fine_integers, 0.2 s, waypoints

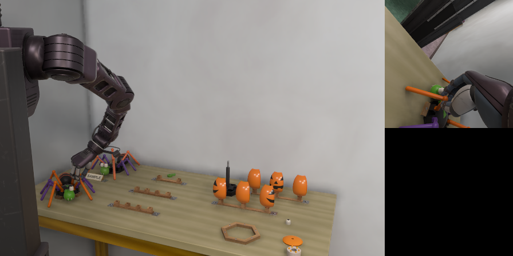R 476 -71 80, 21 32 -92, -77 63 4, 4, tips 13 28 104, 21 46 106, 5 44 105, -8 36 47, -19 35 42. Base. Camera -887 -440 611, 97 -4 -24, -4 -100 0
47584,-7063,7964,-11879,25265,2879,403,1259,2848,10370,2121,4584,10552,539,4436,10481,-835,3602,4691,-1874,3536,4248,0,0,0

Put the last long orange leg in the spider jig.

47654,-6993,7931,-11872,25273,2862,0,1262,3141,10275,2031,4400,10471,544,4330,10383,-844,3636,4735,-1850,3541,4245,1,2,2
